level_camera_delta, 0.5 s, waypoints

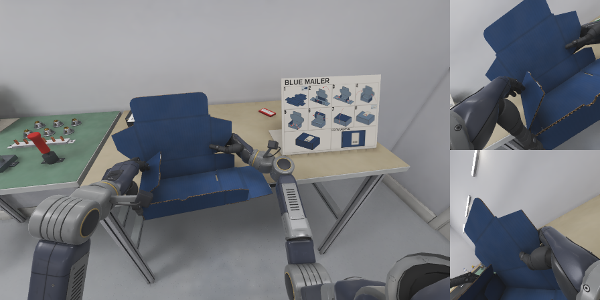R -42 387 503, -99 7 -13, -15 -27 95, 0, tips 18 48 122, 21 61 125, 5 56 125, -12 52 121, -27 57 109. L -229 408 354, 7 91 42, 11 41 -90, 96, tips 14 27 115, 20 -99 125, 4 -96 125, -12 -96 122, -28 -97 106. Base. Camera 1361, 0 62 78, 100 0 0

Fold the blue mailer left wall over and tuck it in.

R498507496499499499500t489518490i500484493m500490495r500499499l500500500 L499507508483498519500t501503497i501514500m500515500r500514500l500511503 B500500500
